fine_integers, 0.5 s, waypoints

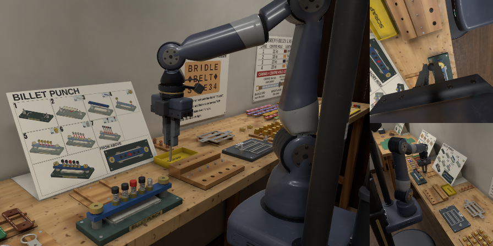R 321 215 153, 1 -1 -100, -100 -1 -1, 15. Base. Camera -239 779 413, 65 -72 -26, -74 -68 3
32101,21521,15318,22333,-22047,174,1518,0,0,0

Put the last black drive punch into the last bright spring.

29927,31172,14719,22350,-22073,53,0,-1,-5,-2
